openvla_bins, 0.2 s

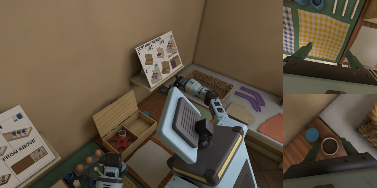R 304 -46 1729, -15 30 94, 96 -18 21, 74. L -131 473 974, 0 76 65, 67 -48 57, 110. Base. Camera 1141, 0 -76 -65

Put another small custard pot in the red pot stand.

128 128 129 128 128 128 172 128 128 128 128 128 128 255 128 128 128
